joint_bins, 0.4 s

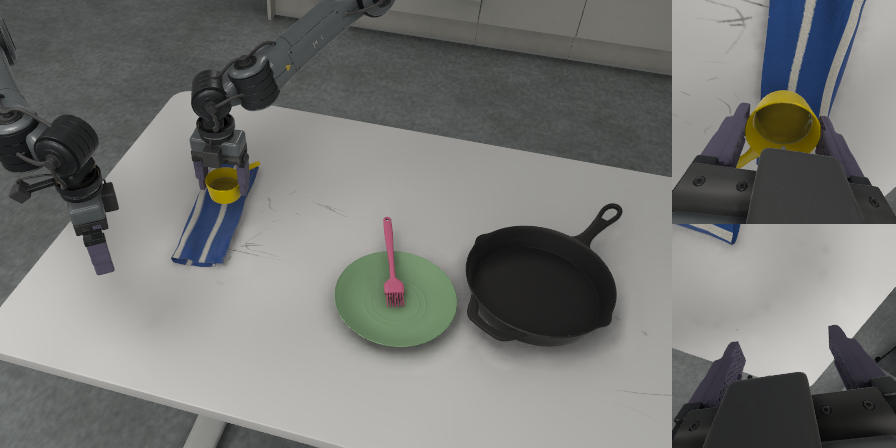R joints -23 1 -10 115 -46 -94 -35, 261 -134 142, 0 0 -100, 100 1 0, 94. L joints -6 38 -66 114 -33 -74 72, 104 108 76, 0 0 -100, -52 -85 0, 72. Torso joints 594. Base. Camera 1113 -48 952, -66 26 -70, 35 94 2

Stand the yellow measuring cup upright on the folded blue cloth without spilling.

128 128 128 128 128 128 128 255 138 121 109 117 144 130 126 189 128 128 128 128
